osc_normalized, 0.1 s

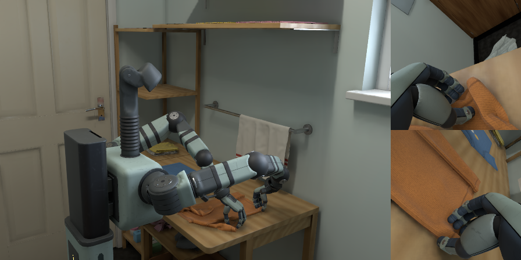R 589 -112 14, 0 -2 -100, 10 99 -2, 23, tips 13 21 104, 17 57 105, 3 57 105, -11 57 102. L 395 -164 18, 0 1 -100, -57 82 1, 23, tips 13 -21 105, 17 -58 105, 3 -57 105, -10 -58 102. Base. Camera -488 -1143 726, 56 79 -25, 82 -58 1

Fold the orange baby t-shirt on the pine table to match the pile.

[0.000, 0.000, 0.000, 0.000, 0.000, 0.000, 0.42, 0.000, 0.000, 0.000, 0.000, 0.000, 0.000, 0.000, 0.008, 0.003, 0.000, 0.000, 0.000, -0.001, 0.002, -0.002, 0.000, 0.000, 0.000, 0.41, 0.000, 0.000, 0.000, 0.000, 0.000, 0.000, 0.000, 0.000, 0.000, 0.000, 0.000, 0.000, 0.000, 0.000, 0.000]
